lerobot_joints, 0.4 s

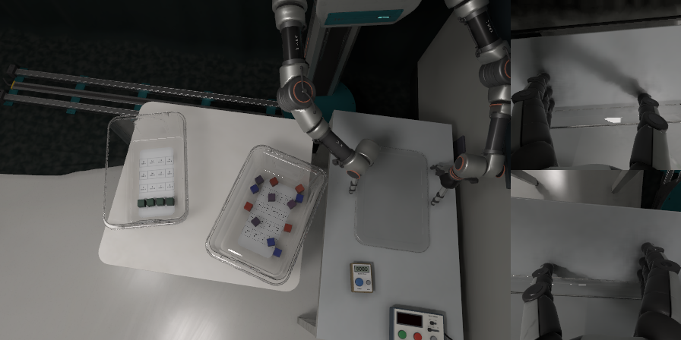R joints 72 5 -110 54 -93 62 56, 568 -15 665, 0 0 -100, -100 5 0, 126, tips 0 -76 144, 23 74 146, 0 74 146, -23 74 146. L joints 61 34 -82 48 -102 68 -6, 642 333 665, 0 0 -100, 94 -35 0, 126, tips 0 76 145, 23 -74 146, 0 -74 146, -23 -74 146. Torso joints 664. Base. Camera 1012 -434 2010, -34 2 -94, 6 100 0
{"right_j1.pos": 71.7, "right_j2.pos": 5.4, "right_j3.pos": -110.2, "right_j4.pos": 54.3, "right_j5.pos": -92.8, "right_j6.pos": 62.1, "right_j7.pos": 55.8, "right_grip.pos": 100, "right_thumb_x.pos": 0.0, "right_thumb_y.pos": -75.9, "right_thumb_z.pos": 144.5, "right_index_x.pos": 23.0, "right_index_y.pos": 74.0, "right_index_z.pos": 146.5, "right_middle_x.pos": 0.0, "right_middle_y.pos": 74.0, "right_middle_z.pos": 146.4, "right_ring_x.pos": -23.0, "right_ring_y.pos": 74.2, "right_ring_z.pos": 146.5, "left_j1.pos": 61.2, "left_j2.pos": 34.0, "left_j3.pos": -82.4, "left_j4.pos": 48.0, "left_j5.pos": -102.3, "left_j6.pos": 67.9, "left_j7.pos": -5.7, "left_grip.pos": 100, "left_thumb_x.pos": 0.0, "left_thumb_y.pos": 75.8, "left_thumb_z.pos": 144.8, "left_index_x.pos": 23.0, "left_index_y.pos": -74.5, "left_index_z.pos": 146.4, "left_middle_x.pos": 0.0, "left_middle_y.pos": -74.5, "left_middle_z.pos": 146.4, "left_ring_x.pos": -23.0, "left_ring_y.pos": -74.5, "left_ring_z.pos": 146.4, "t1.pos": 664.1, "forward.pos": 0.0, "left.pos": 0.0, "turn_left.pos": 0.0}

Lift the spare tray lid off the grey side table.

{"right_j1.pos": 71.3, "right_j2.pos": 3.3, "right_j3.pos": -109.8, "right_j4.pos": 51.6, "right_j5.pos": -92.5, "right_j6.pos": 62.5, "right_j7.pos": 55.2, "right_grip.pos": 100, "right_thumb_x.pos": 0.0, "right_thumb_y.pos": -76.2, "right_thumb_z.pos": 145.0, "right_index_x.pos": 23.0, "right_index_y.pos": 73.8, "right_index_z.pos": 146.1, "right_middle_x.pos": 0.0, "right_middle_y.pos": 73.7, "right_middle_z.pos": 146.6, "right_ring_x.pos": -23.0, "right_ring_y.pos": 73.9, "right_ring_z.pos": 146.4, "left_j1.pos": 61.3, "left_j2.pos": 33.7, "left_j3.pos": -82.7, "left_j4.pos": 49.7, "left_j5.pos": -102.8, "left_j6.pos": 68.0, "left_j7.pos": -3.4, "left_grip.pos": 100, "left_thumb_x.pos": 0.0, "left_thumb_y.pos": 75.8, "left_thumb_z.pos": 144.9, "left_index_x.pos": 23.0, "left_index_y.pos": -74.1, "left_index_z.pos": 146.5, "left_middle_x.pos": 0.0, "left_middle_y.pos": -74.1, "left_middle_z.pos": 146.5, "left_ring_x.pos": -23.0, "left_ring_y.pos": -74.1, "left_ring_z.pos": 146.5, "t1.pos": 663.7, "forward.pos": 0.0, "left.pos": -0.2, "turn_left.pos": 0.0}
